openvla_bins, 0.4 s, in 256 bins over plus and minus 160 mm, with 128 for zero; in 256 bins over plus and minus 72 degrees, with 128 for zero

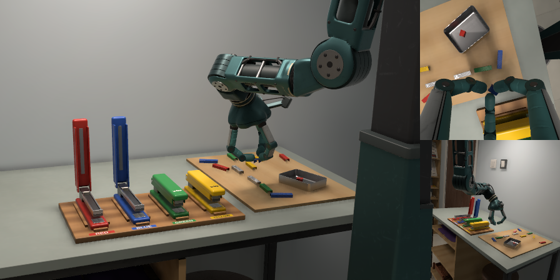R 115 46 1352, 23 93 30, -39 37 -84, 15, tips 0 -15 135, 14 8 137, -14 8 136. Base. Camera 473, 3 -97 -25

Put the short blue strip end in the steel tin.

203 134 170 128 158 143 21 128 128 128 128 128 128 128 128 128 128 128 128
